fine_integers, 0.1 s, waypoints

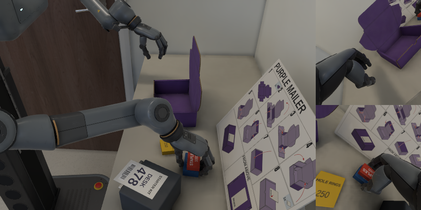R 551 -236 801, -1 0 -100, 99 -14 -1, 42, tips 17 17 123, 26 76 125, 6 75 124, -15 72 121. L 458 261 909, 16 -6 -99, -95 28 -17, 35, tips 17 -21 124, 26 -73 125, 6 -73 124, -15 -73 121. Base. Camera 445 -754 1394, 2 81 -59, 100 -4 -2
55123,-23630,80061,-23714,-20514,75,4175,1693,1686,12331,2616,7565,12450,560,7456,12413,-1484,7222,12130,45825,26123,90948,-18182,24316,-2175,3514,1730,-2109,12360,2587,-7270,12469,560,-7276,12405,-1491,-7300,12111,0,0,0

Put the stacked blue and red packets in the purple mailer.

55131,-23628,80076,-23716,-20516,68,2675,1772,2769,12156,2614,7055,12383,560,7175,12343,-1482,7003,12125,45824,26128,90949,-18177,24310,-2172,3481,1723,-2153,12326,2604,-7097,12439,560,-7297,12412,-1528,-7305,12113,3,0,-1
